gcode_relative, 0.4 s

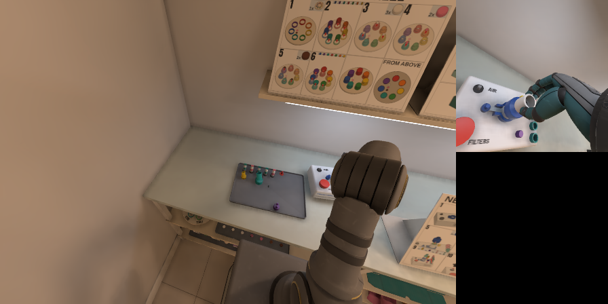R 560 -186 168, 2 1 -100, 94 -34 1, 22, tips 13 22 104, 20 56 105, 5 56 105. Base. Head 17 49. Camera 14 182 734, 63 19 -75, 29 -96 0

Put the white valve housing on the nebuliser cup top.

G91 G1 X-0.2 Y-0.2 Z5.9 A0.0 B0.0 C0.0 S26.0
M100 (thumb) -2.1 -24.3 8.1
M100 (index) 2.1 13.6 3.1
M100 (middle) -0.4 14.2 4.2
